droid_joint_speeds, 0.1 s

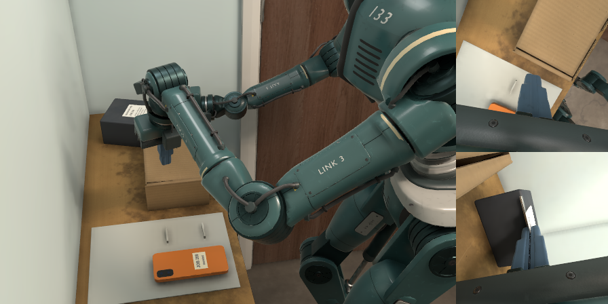R joints 7 37 -30 84 -89 -21 39, 572 -303 840, 100 7 -7, 7 -1 100, 0. L joints 53 14 -54 89 54 -95 -6, 496 12 924, 11 -23 -97, -89 -46 1, 0. Torso joints 433. Base. Camera 322 872 1571, 4 -81 -59, -100 -5 0

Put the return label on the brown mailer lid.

[0.09, 0.29, -0.10, 0.43, 2.00, -0.05, -1.72, 1.00, 0.00, 0.00, 0.00, 0.01, 0.00, 0.00, 0.01, 1.00, 0.000, 0.000, 0.000, 0.00]
